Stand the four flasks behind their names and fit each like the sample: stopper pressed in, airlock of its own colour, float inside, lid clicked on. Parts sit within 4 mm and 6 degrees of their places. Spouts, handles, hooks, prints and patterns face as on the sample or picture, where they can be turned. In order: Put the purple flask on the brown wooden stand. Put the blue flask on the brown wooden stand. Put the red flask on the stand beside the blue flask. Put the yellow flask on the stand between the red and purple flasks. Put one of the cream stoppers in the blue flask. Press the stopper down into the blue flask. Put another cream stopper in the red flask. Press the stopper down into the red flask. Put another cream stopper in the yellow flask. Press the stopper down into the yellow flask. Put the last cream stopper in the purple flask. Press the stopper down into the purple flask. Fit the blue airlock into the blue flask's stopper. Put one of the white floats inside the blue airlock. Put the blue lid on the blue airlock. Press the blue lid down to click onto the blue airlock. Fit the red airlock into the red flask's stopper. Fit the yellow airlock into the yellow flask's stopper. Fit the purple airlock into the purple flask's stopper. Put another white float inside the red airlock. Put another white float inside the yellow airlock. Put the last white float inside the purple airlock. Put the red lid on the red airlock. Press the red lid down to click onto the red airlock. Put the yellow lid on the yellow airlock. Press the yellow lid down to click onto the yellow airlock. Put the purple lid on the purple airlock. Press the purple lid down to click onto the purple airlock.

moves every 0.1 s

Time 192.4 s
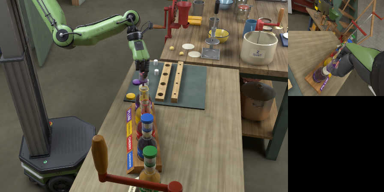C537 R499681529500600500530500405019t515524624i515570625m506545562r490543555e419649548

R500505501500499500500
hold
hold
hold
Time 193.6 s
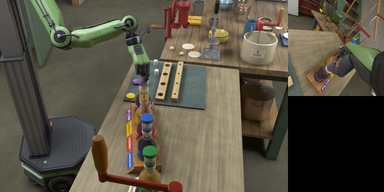C537 R499686530501600499537499407016t514529623i515573625m506545563r490543556e417650548

R499517499501499501500
hold
R499510499
hold
R499509499t504530488i506462486
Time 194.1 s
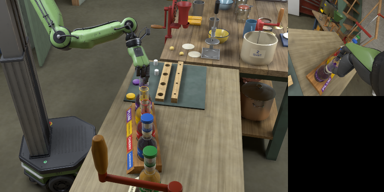C537 R499688530501600499537499407016t515529623i515573624m506545563r490543555e416651548

R500506498501501502500t501511497i502486497
R500502497501502502500t500499500i500501500
R501501498501502501500t500499500i499503500
R500500498500502500500t500498500i499504500
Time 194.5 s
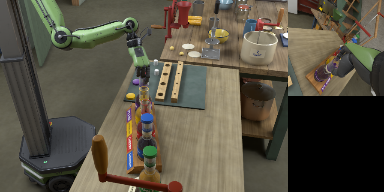C537 R500688529499600500535500406020t515525623i515575625m506545563r490543555e417651549

R500498499t500498499i500504500
R499495499500501500500t500488500i500506500m500499505r500498504
R500483500500503500500t500488501i500504501m500499506r500499505
R501470502500505500500t500499502i500496501m500499510r500498510
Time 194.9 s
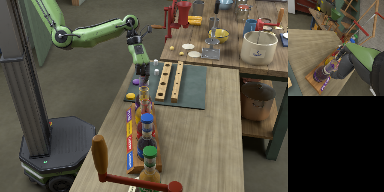C537 R499683529500600500532500405033t515514624i514581625m506544568r490542560e418650548

R502465512500501500500t500505501
R501471523500494500500m500500505
R501489530500487500500
R502506532500482500500t501511498i502489498m500500499r500500499
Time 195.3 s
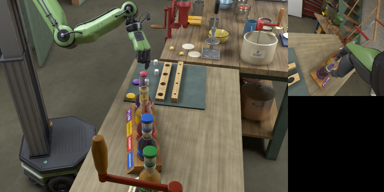C537 R500674539500600500543500409024t515521625i515575626m506543574r490541566e420649549

R502516532500481501500t500502500i500497500m500500501r500499500
R503518531500481500500t501510498i501489498m500500499r500500499
R503519532500481500500t500496501i499503501m500500501r500500501
R502520533500480500500
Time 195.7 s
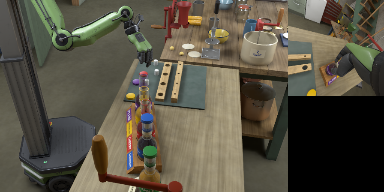C537 R501682552500600500567500425015t515526624i515568625m506543574r490540566e415655555

R502520534500480500500
R503520535500481500500
R503520536501481500500
R503522537501481500500
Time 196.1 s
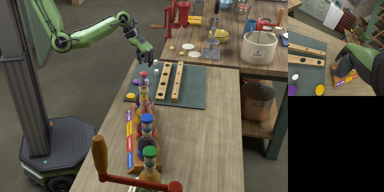C537 R501690566499600500585500447020t515522625i515572626m506543574r490540566e411661562

R503523539501481500500
R503524541500481499500
R503526542500481499500
R503529542500482500500
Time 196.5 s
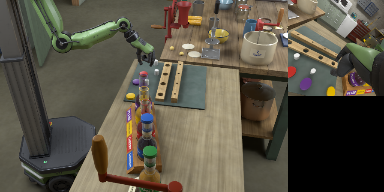C537 R503701583500600500596500473020t515522625i515572626m506543574r490540566e408666573

R502535537500484500500
R502540529500487500500
R501540517500492500500
R500534509501496499500
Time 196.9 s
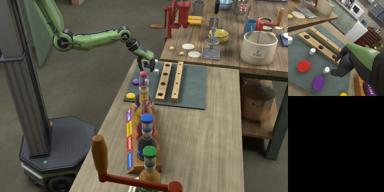C537 R503715593499600500599501489020t515522625i515572626m506543574r490540566e407669582

R500522503
R500511501500499500500
R500503500
R500501500500500500500
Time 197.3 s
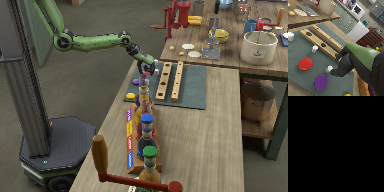C537 R503722594500600500600500491020t515522625i515572626m506543574r490540566e406669583

hold
hold
hold
R499509500t500505499i500496499r500500499
R499519500500499500500t500509498i501491498m500500498r500500498
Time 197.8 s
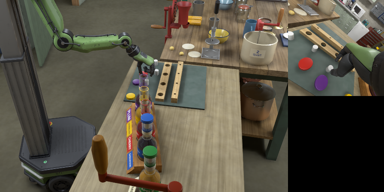C537 R503724594500600500600500491017t515524624i515569625m506543574r490540566e406669583

R500523500t500504499i500497499m500500499r500500499
R501519500500499500500t500506499i500495499m500500498r500500499
R500512500t500496501i500503501m500500501r500500501
R499505500t500500501i500500501
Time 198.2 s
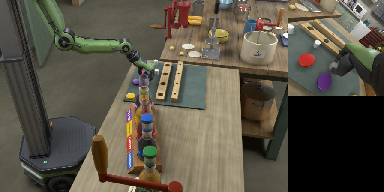C537 R503731594500600500600500492012t515528624i516567625m507543573r490540565e407669584

R500502500t500499501i500501501
R500502500t500506499i500494499m500500499r500500499
Rt500503500i500498500m500500501r500500501
Rt500504500i500496500r500500501
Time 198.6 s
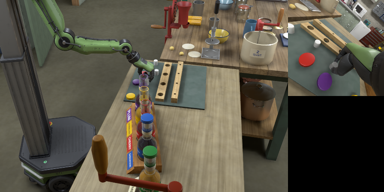C537 R503732594500600500600500492010t515530624i515565625m507543574r490540566e408669584

Rt500503499i500497499m500500501r500500501
Rt501507498i501492498m500500497r500500497
Rt501512496i502489496
Rt501511497m500500497r500500497
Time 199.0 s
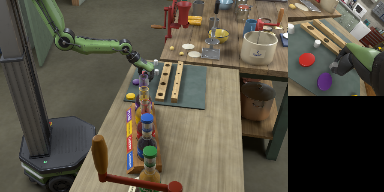C537 R503732594500600500600500492007t515531624i516564625m507543572r490540564e408669584

R500498500t500512497i501489497m500500497r500500497
R500485499500501500500m500500497r500500497
R500471497500502500500t501511497m500500497r500500497
R502460489500505500500m500500497r500501497
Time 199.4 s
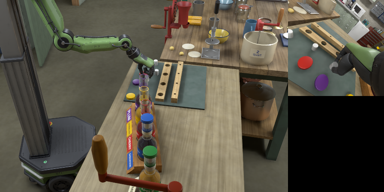C537 R503726593500600500600500490007t515532624i515564625m507543569r490540561e407669583

R504456480500509500500
R507458469500513500500m500500497r500501497
R508465461500516500500
R509469457500518500500
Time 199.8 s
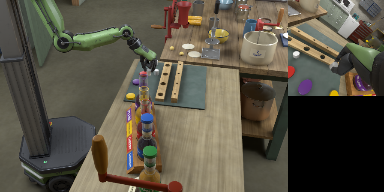C537 R506707579500600500595500470007t515531624i515564625m507543565r490542557e409666575

R509471457500518500500m500501498r500501499
R509472457500518500500
R508473458500518500500
R508473458500518501500
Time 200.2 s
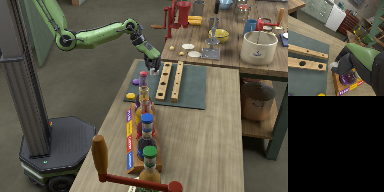C537 R510695561500600500584500445008t515531624i515564625m507544563r490543556e416660565

R507473458500518501500
R506474458500519500500
R503477458500518500500
R501478458500518500500
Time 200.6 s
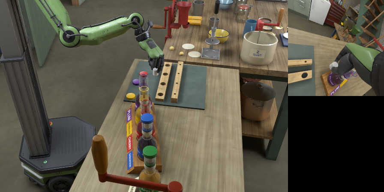C537 R513685544500600500566500425008t515531624i515564625m507544563r490543556e423653558

R499479458500518500500
R497481458500518500500
R495483458500518500500
R492484458500518500500
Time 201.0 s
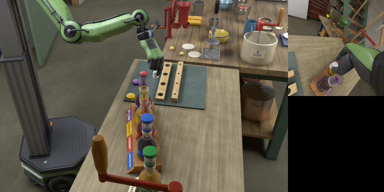C537 R512677526500600500543500410008t515531624i515564625m507544563r490543556e427645552

R490485458499518500500
R489486456499518500500
R488486454500518500500
R487485452500517500500
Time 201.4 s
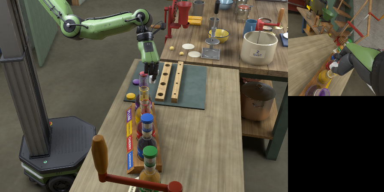C537 R508671507500600500518500402008t515531624i515564625m507544563r490543556e430637545

R486485450500515500500
R486488449499512500500
R487494452499508500500
R490508467500504500500
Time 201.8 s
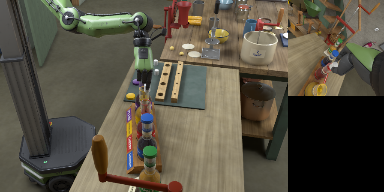C537 R503668487500600500502500400008t515531624i515564625m507544563r490543556e433627540

R495519482
R498518494499499500500
R499508499
R500502501
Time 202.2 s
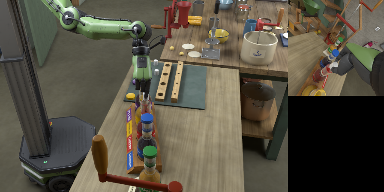C537 R502674484500600500503500400008t515531624i515564625m507544563r490543556e433627539

hold
R500501500500500500500
Rt500511497m500501499r500501499
hold
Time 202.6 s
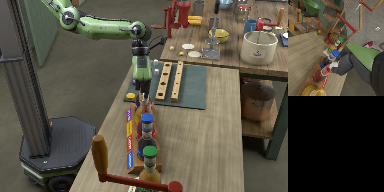C537 R502674484500600500503500400008t515531624i515564625m507545563r490543556e433627539

R500499501
hold
R500500501
R500505501500499500500
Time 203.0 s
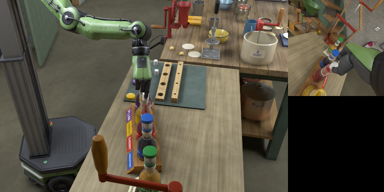C537 R502674484500600500503500400008t515532624i515564625m507545562r490544555e433627540

R501509501
R501511501500498500500
R500511501
R500510500500499500500
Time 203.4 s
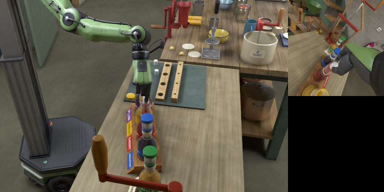C537 R502679484500600500505500400008t515532624i515564625m507545562r490544555e433628540

R500508500500499500500t500508498i501491498
R500505500t500503499i500497499
Rt500499500i500501500
R500500501t500498500i500502500
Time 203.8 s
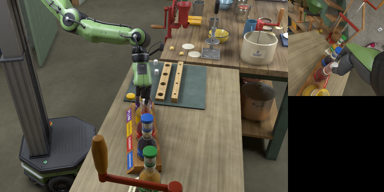C537 R502681484500600500506500400010t514530624i515566625m507545562r490544555e433629541

Rt500497500i500503500
Rt500497500i500503500
Rt500496500m500500501r500499501
Rm500499505r500498505
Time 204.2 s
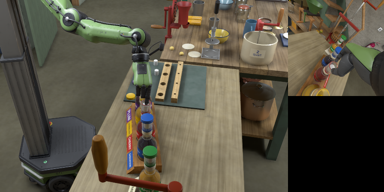C537 R502681484500600500506500400016t514526624i515569625m507545563r490543556e433629541

Rt501497500i500501500m500498507
Rm499498507r500499505
Rm499500503r500499505
Rm500500502r500499505
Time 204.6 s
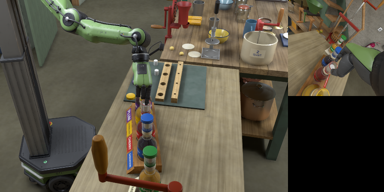C537 R502681484500600500506500400017t515524624i515570625m506543570r490541563e433629541

Rm500500502r500499504
Rm500499503
Rm500500502
R500498502t500498500i500502500m500500502
R501490509500501500500m500501502
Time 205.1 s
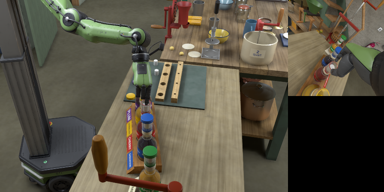C537 R502680484500600500506500400018t515524624i515570625m506543573r490540566e433629541

R503484519500502500500
R505488535500500500500
R506495549500496500500
R506500556500491500500
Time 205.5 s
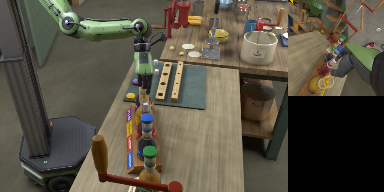C537 R504676498500600500507500400021t515522624i515572625m506543574r490540566e430634542

R507500557500488500500
R507500554501484500500
R507501552501482500500
R507501549501481501500
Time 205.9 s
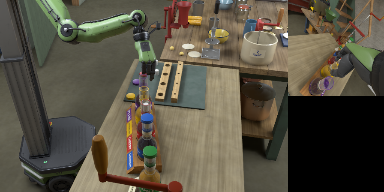C537 R506676518500600499525499403021t515522624i515572625m506543574r490540566e425643547

R507501546501480500500
R507502543500480500500
R506504542500481500500
R506506541501481500500
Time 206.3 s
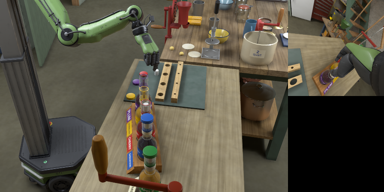C537 R508677539500600500554500416021t515522624i515572625m506543574r490540566e423649553

R506508541501481500500
R506510540500481500500
R506513540500481500500
R506515541501481500500
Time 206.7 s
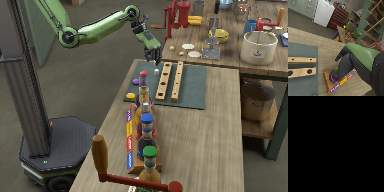C537 R510681556500600500576500435021t515522624i515572625m506543574r490540566e421655560

R505518541501481500500
R505521541500481500500
R505523542500481500500
R506525544500481500500
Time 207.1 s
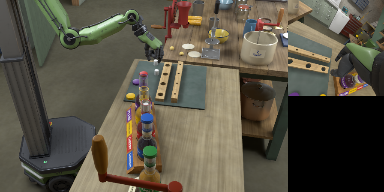C537 R512689573500600500591500458021t515522624i515572625m506543574r490540566e419660570

R506527545500481500500
R506528547501482500500
R506528549501482500500
R506528549500482499500
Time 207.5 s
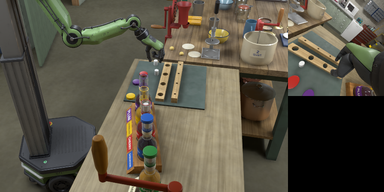C537 R514700590499600500598501481021t515522624i515572625m506543574r490540566e419664583

R506529550500483499500
R505529549500484500500
R505529546500486500500
R504528535500490500500
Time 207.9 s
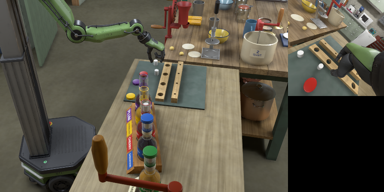C537 R517713612500600500600500508021t515522624i515572625m506543574r490540566e421663596

R502526523500494500500
R501517511
R500509504
R500503501500500499500
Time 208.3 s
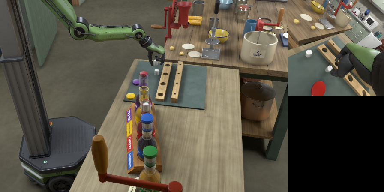C537 R517721618499600500599501514021t515522624i515572625m506543574r490540566e423662599

R500501501
R500501500500500500500
R500500500
hold
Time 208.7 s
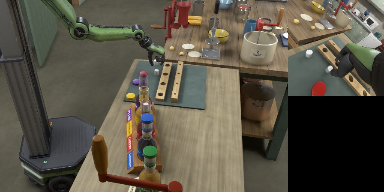C537 R517722619500600500599500514021t515522624i515572625m506543574r490540566e423662599

hold
R499510500t500502500i500497500
R499519499t500504500i500496500
R500521499t500502500i500497500
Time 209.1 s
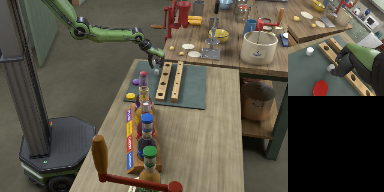C537 R517727618500600500599500514017t515525624i515569625m506543574r490540566e423661600

R501518500t500503500i500496500
R500512500t500499500i500499500
R500506500t500504500i500495499m500500499r500500499
R500502500t500502500i500497500m500500501r500500501
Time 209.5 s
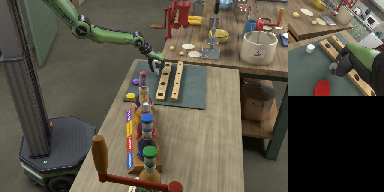C537 R517731618500600500599500514013t515527624i515566625m506543574r490540565e425660600

Rt500503500i500496500
R500501500t500503500i500497500m500500501r500500501
Ri500495500
Rt500501500i500498500r500500499
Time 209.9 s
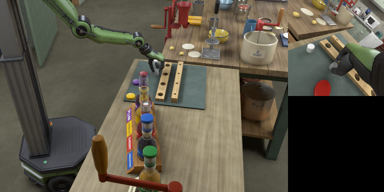C537 R517732618500600500599500514010t515528624i515564626m506543575r490540567e425660600

Rt500505499i501494498m500500498r500500498
Rt501511497i502490496m500500497r500500497
Rt501512496i502489496m500500497r500500497
R500498499t501513496m500500497r500500497
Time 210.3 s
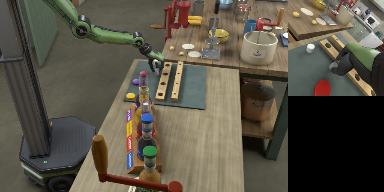C537 R517732618500600500599500514008t516529624i516562625m507543572r490540563e425660600

R500487495500501500500i501489497m500500497r500500497
R500475488500504500500m500500497r500500497
R499469473500508500500m500500497r500500497
R498470459500512500500
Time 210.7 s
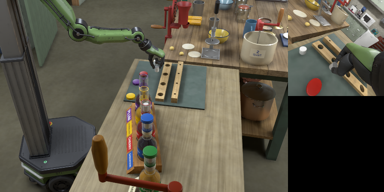C537 R517721610500600500600500506008t516530624i515562625m507544568r490540559e422662596

R499470452500514500500t501511497m500500497r500501497
R500470451500515500500
R500471451500516501500m500500497
R499471451500517501500m500500497r500501499
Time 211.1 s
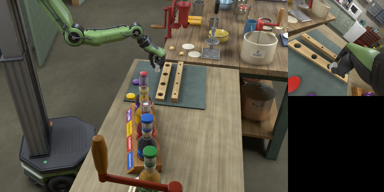C537 R517709590500600500599500483008t516530624i515562625m507544565r490541557e420663584

R499470451500518500500
R499470451500518500500
R499471451500519500500t500511497m500501499r500501499
R499471452500519500500
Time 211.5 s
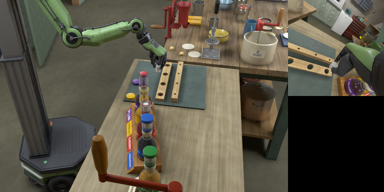C537 R517696569500600500590500457009t515530624i515562625m507544563r490542556e421660572

R499472454500519500500
R499472454500519500500
R499473455500519501500
R498473456500519501500
